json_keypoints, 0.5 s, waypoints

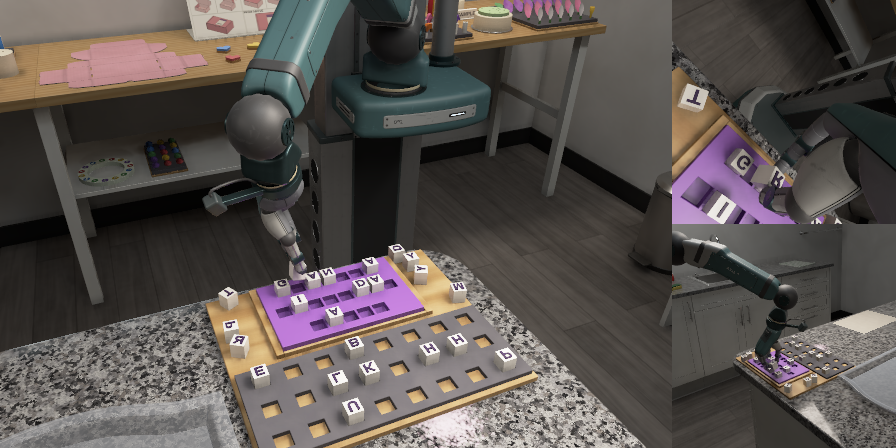R 490 -329 67, 33 26 -91, -94 5 -33, 8, tips 15 30 124, 16 62 126, 6 44 68. Base. Camera 1143 -484 561, -80 26 -54, 31 95 0
{"arm": {"points": [450.4, -360.4, 176.0, 503.4, -329.8, 71.8, 477.4, -328.3, 62.7], "thumb": [15.2, 30.2, 124.1], "index": [15.6, 61.7, 125.7], "middle": [6.3, 44.0, 68.4]}, "base": [0.0, 0.0, 0.000]}

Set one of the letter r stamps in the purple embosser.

{"arm": {"points": [454.3, -367.1, 156.0, 499.4, -330.2, 50.6, 480.3, -329.4, 44.6], "thumb": [15.8, 34.2, 123.1], "index": [15.4, 58.2, 125.1], "middle": [6.3, 43.9, 68.2]}}
